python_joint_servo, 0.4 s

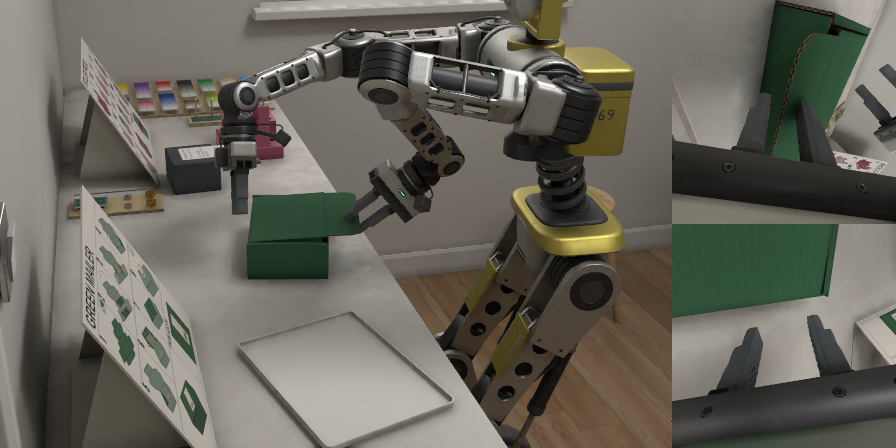R joints 87 6 -99 45 115 -66 22, 586 17 113, 1 42 -91, -19 89 41, 44. L joints 103 -4 -134 130 35 -88 58, 364 22 83, 78 -4 -63, 63 -4 78, 26. Torso joints 407. Base. Camera 553 1552 792, -9 -90 -42, -100 9 1
right.servo_j([1.521, 0.103, -1.728, 0.778, 2.013, -1.152, 0.387])
right.gripper.move(0.044)
left.servo_j([1.805, -0.076, -2.343, 2.263, 0.608, -1.538, 1.010])
left.gripper.move(0.026)
torso.move(0.407)
base.move(0.000, 0.000, 0.000)

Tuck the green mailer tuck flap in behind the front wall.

right.servo_j([1.498, 0.115, -1.733, 0.801, 1.995, -1.120, 0.401])
left.servo_j([1.807, -0.074, -2.341, 2.263, 0.612, -1.533, 1.006])
left.gripper.move(0.025)
